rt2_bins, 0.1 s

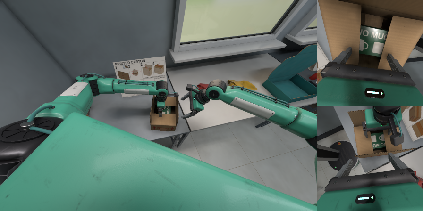R 485 8 1043, -7 50 -87, 95 29 9, 110. L 506 152 921, 1 0 -100, -96 -26 -1, 110. Base. Camera 122 25 1566, 52 20 -83, 36 -93 0

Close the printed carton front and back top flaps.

0 146 130 117 128 131 126 0 128 128 128 128 128 128 0 128 128 128
